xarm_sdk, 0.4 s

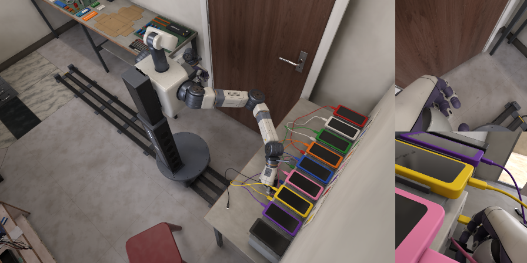R 57 -784 822, 1 -41 -91, -99 -12 4, 4, tips 16 34 106, 18 60 109, 6 45 64, -10 43 57, -22 41 52. L 365 64 783, -51 -44 -74, -86 21 46, 14, tips 17 -26 106, 17 -67 108, 7 -43 74, -10 -40 66, -21 -39 60. Base. Camera -443 -924 2104, 31 45 -84, 72 -69 -10
right.set_servo_cartesian([56.9, -783.6, 822.5, 177.4, -23.8, -82.0])
right.set_gripper_position(34)
right.move_thumb(15.9, 33.8, 106.4)
right.move_index(18.3, 60.1, 108.7)
right.move_middle(6.4, 45.3, 63.9)
right.move_ring(-10.2, 42.7, 56.9)
right.move_little(-21.5, 41.4, 51.5)
left.set_servo_cartesian([364.9, 64.0, 782.5, 147.9, -29.0, -86.7])
left.set_gripper_position(125)
left.move_thumb(17.1, -26.2, 106.2)
left.move_index(17.2, -67.3, 107.8)
left.move_middle(6.5, -43.2, 74.4)
left.move_ring(-9.7, -39.9, 65.9)
left.move_little(-21.3, -38.8, 59.7)
base.move(0.0, 0.0, 0.0)

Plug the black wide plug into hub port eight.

right.set_servo_cartesian([59.6, -789.5, 821.5, 177.4, -23.8, -81.8])
right.set_gripper_position(0)
right.move_thumb(21.9, 63.1, 84.4)
right.move_index(25.3, 30.3, 84.6)
right.move_middle(6.4, 44.6, 63.3)
right.move_ring(-10.7, 43.2, 56.4)
right.move_little(-21.2, 41.5, 52.1)
left.set_servo_cartesian([364.8, 63.2, 782.5, 147.9, -28.9, -86.7])
left.set_gripper_position(128)
left.move_thumb(17.1, -25.6, 106.8)
left.move_index(17.1, -67.2, 107.9)
left.move_middle(6.6, -43.3, 74.6)
left.move_little(-20.8, -38.8, 59.1)
base.move(0.0, 0.1, 0.0)
